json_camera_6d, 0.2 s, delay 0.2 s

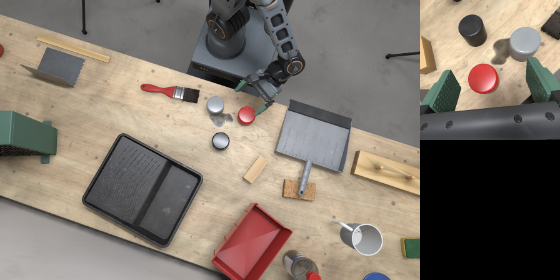R 132 -135 1085, -63 58 51, -60 -78 15, 94. Camera 1173, 0 -16 -99
{"arm": {"position": [0.132, -0.135, 1.085], "rotation": [-0.488, 0.218, -0.845, -0.605, -0.783, 0.148], "gripper": 0.094}}

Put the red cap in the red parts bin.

{"arm": {"position": [0.159, -0.131, 1.097], "rotation": [-0.458, 0.289, -0.840, -0.679, -0.724, 0.121], "gripper": 0.094}}
